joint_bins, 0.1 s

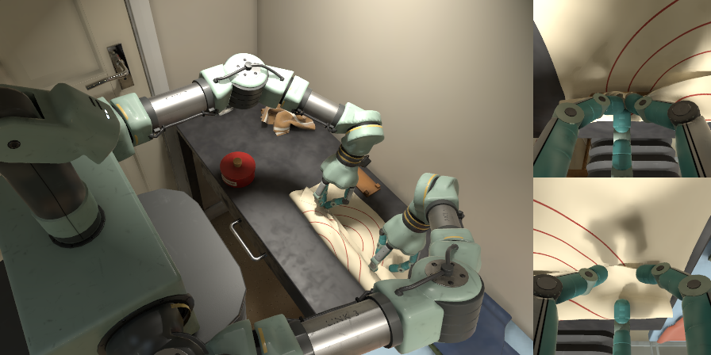R joints 91 20 -115 65 -96 95 -50, 546 -164 873, -27 0 -96, -47 -87 14, 36, tips 0 -25 146, 22 12 146, -25 14 147. L joints 88 7 -108 61 -100 102 -41, 524 39 890, -31 0 -95, 48 -86 -16, 0, tips 0 12 145, 6 -3 144, -5 -3 144. Torso joints 390. Base. Camera 82 -342 1732, 34 50 -80, 84 -55 2

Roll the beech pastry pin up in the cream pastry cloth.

129 130 129 132 126 124 133 63 128 128 128 128 128 128 129 127 128 128 128 128 128 128 128 128 0 128 128 128 128 128 128 128 128 128 128 128 128 128
